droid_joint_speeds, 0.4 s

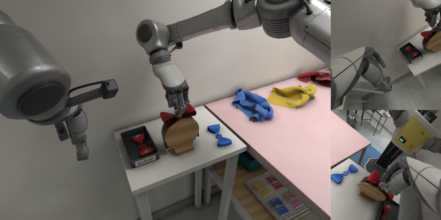R joints 109 36 -115 63 -31 101 37, 599 -95 170, 1 -2 -100, -100 5 -1, 5, tips 17 39 133, 25 57 134, 7 63 136, -11 46 61. L joints 101 82 -74 126 -97 75 -113, 505 188 237, 0 0 -100, -100 7 0, 19, tips 16 -26 122, 17 -75 123, 7 -47 80, -11 -43 71. Torso joints 575. Base. Camera 145 166 520, 75 -36 -56, -48 -88 -7

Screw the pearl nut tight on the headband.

[0.00, 0.24, -0.06, 0.27, 0.32, -0.53, 0.77, 0.96, 0.002, -0.009, 0.001, 0.001, 0.000, 0.003, 0.001, 0.023, 0.010, 0.000, 0.002, -0.006, 0.00, 0.01, 0.00, -0.01, 0.00, 0.00, -0.01, 0.82, 0.000, 0.000, 0.000, 0.000, 0.000, 0.000, 0.000, 0.000, 0.000, 0.000, 0.000, 0.000, -0.002, 0.000, 0.000, 0.000]
